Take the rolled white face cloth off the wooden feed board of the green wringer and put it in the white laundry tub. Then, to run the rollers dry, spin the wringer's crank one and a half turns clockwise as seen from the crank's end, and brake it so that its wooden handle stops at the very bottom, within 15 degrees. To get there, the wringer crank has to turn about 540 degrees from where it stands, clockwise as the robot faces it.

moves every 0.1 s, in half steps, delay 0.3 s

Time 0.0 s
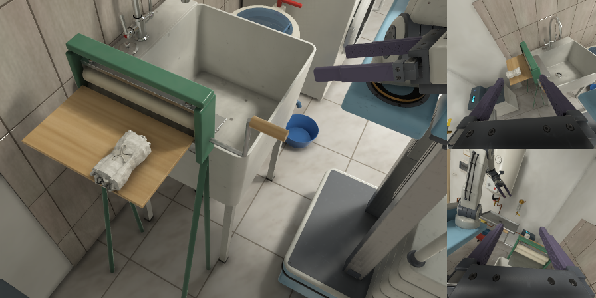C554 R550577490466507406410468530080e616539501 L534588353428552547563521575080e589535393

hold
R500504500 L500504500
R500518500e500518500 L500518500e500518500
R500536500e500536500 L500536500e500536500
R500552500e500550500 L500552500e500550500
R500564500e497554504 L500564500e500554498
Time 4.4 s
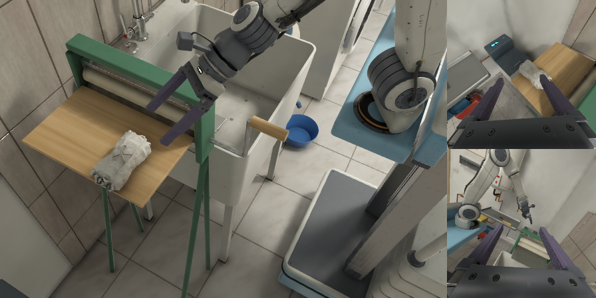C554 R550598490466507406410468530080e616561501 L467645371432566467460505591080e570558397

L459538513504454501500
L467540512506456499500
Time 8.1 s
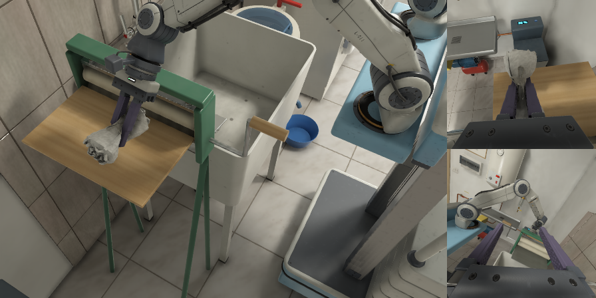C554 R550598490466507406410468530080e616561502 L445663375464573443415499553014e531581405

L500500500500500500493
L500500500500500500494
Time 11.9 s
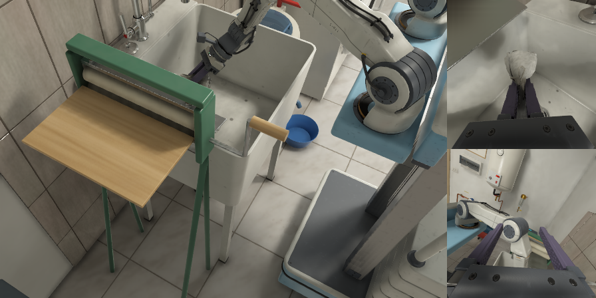C554 R550598490466507406410468530080e616561501 L471727476432569478474505596012e539620462

L515638519510520488500
L515638519510518488500
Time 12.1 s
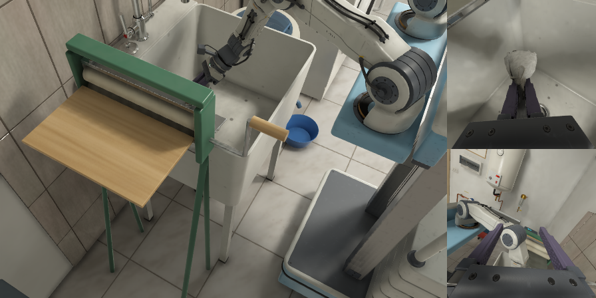C554 R550598490466507406410468530080e616561501 L472739478433572483479504598012e537629463

L513636517508518487500
L511632516508518489500
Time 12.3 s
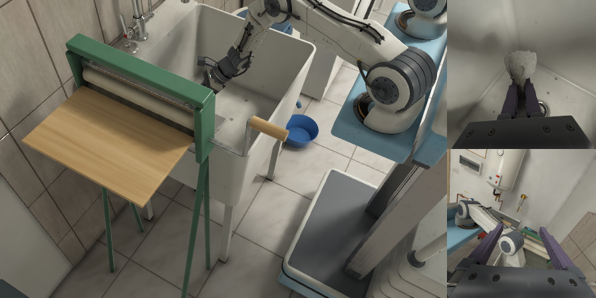C554 R550598490466507406410468530080e616561501 L473751480434574489484501599012e536638463

L508618514505514493500
L502602511505512497500
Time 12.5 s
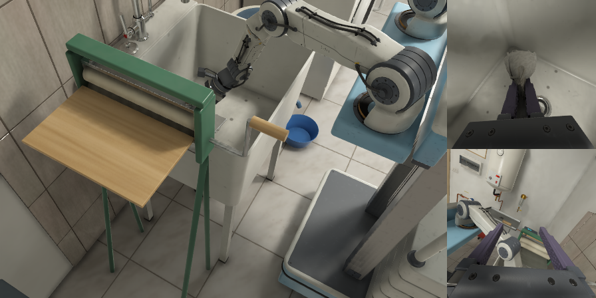C554 R550598490466507406410468530080e616561501 L474763482436577494490499599012e536648461

L499578508
L497558504
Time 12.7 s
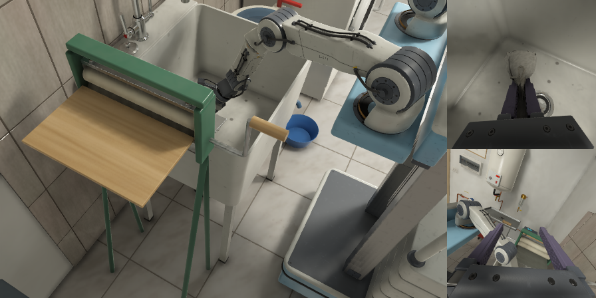C554 R550598490466507406410468530080e616561501 L475774483439579499494498600012e536658459

L497540504
L498526502500502500540
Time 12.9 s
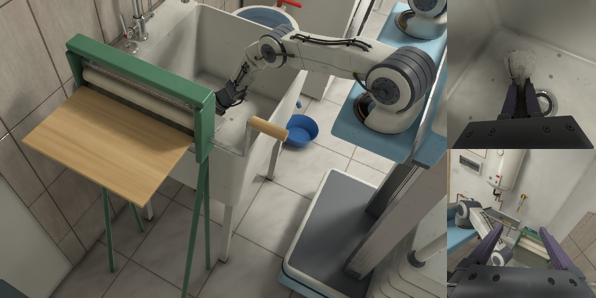C554 R550598490466507406410468530080e616561501 L476784484440580502498496600012e538669457

L498514500500502500540
L498506500500500500540
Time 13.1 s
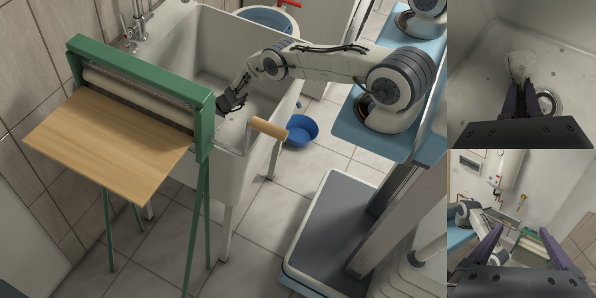C554 R550598490466507406410468530080e616561501 L475790484440580503499496600012e540676454

L500502500500500500531
hold
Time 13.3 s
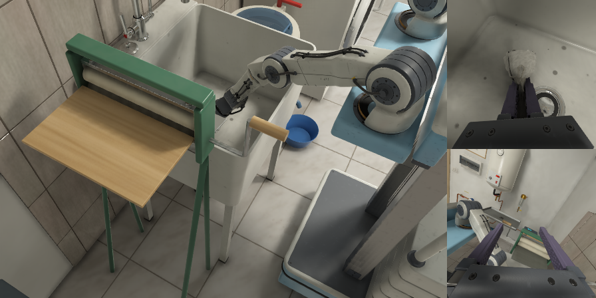C554 R550598490466507406410468530080e616561501 L475792484440580503500496600017e542680452

hold
hold
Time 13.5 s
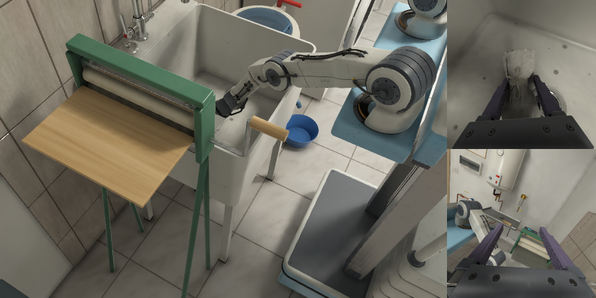C554 R550598490466507406410468530080e616561501 L475793484440580503500496600056e542682451

hold
L502490500
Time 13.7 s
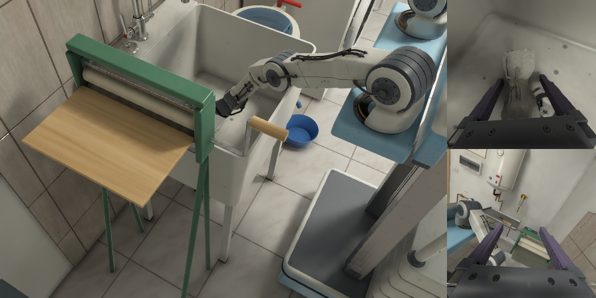C554 R550598490466507406410468530080e616561501 L475793484440580503500496600080e542682451

L506478499
L509458498
L514442492
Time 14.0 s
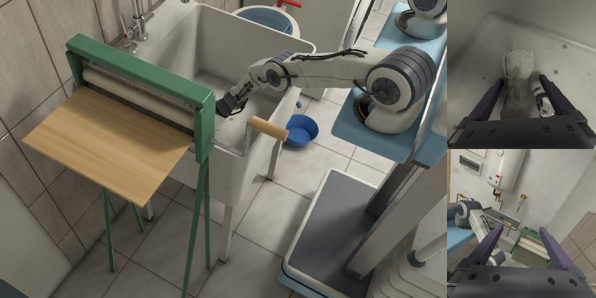C554 R550598490466507406410468530080e616561501 L475793484440580503500496600080e542682451

L514418488
L515398486
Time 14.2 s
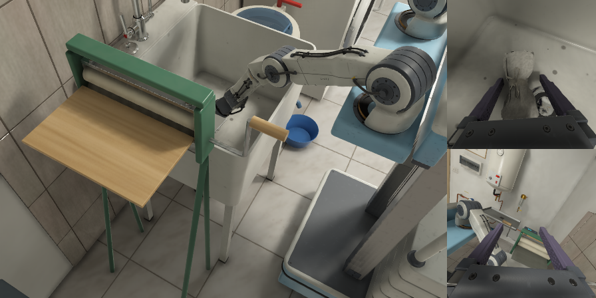C554 R550598490466507406410468530080e616561502 L476791484440580503500496600080e541679453

L511378484
L506368481498498502500
